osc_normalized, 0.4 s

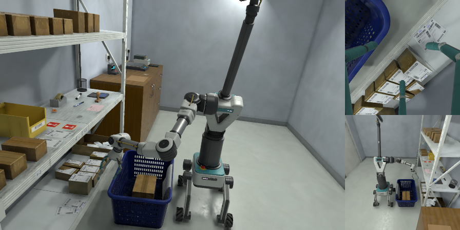R 305 -723 394, 6 -38 -92, 20 -90 39, 118, tips 0 -67 200, 55 32 200, -56 32 200. Base. Camera 1591 -294 1355, -94 -2 -35, -6 99 10

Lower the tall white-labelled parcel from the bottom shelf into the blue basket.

[-0.122, -0.413, -0.096, -0.041, -0.027, -0.194, -0.48, 0.000, 0.000, 0.000, 0.000, 0.000, 0.000, 0.000, 0.000, 0.000, 0.000, 0.000, 0.000]
